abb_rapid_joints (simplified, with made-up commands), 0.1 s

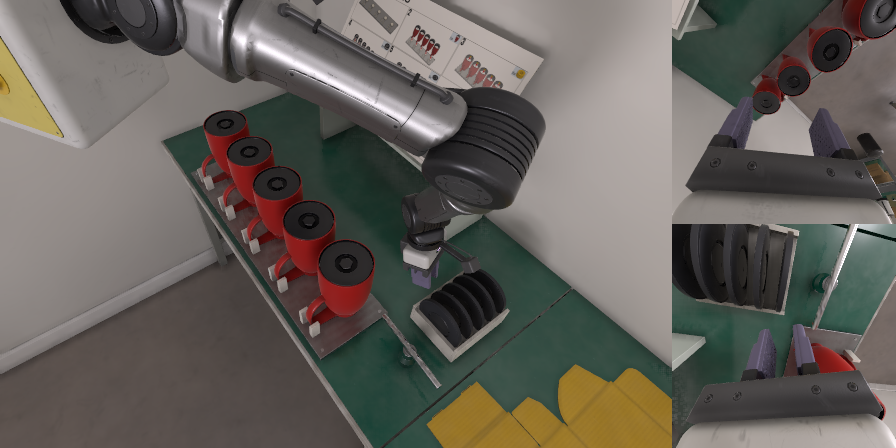R joints -6 79 -56 96 49 -44 137, 178 -578 949, -12 -20 -97, -98 18 8, 24. L joints 94 -2 -107 94 94 -72 -169, 422 -119 1252, 0 0 -100, -99 -12 0, 71. Torso joints 644. Base. Camera -322 -588 1691, 58 25 -78, 40 -92 0
T_ROB_R: MoveAbsJ [-6.4,78.7,-55.9,95.6,48.8,-44.5,136.5], v10, fine, tool0;
T_ROB_R: g_MoveTo 24.3;
T_ROB_L: MoveAbsJ [94.4,-1.7,-107.2,93.6,93.6,-72.4,-168.9], v10, fine, tool0;
T_ROB_L: g_MoveTo 71.0;
Set_torso [643.8];
Set_base [0.0,0.0,0.0];

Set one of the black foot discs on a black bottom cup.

T_ROB_R: MoveAbsJ [-8.1,76.5,-54.0,88.8,51.0,-42.3,148.0], v300, fine, tool0;
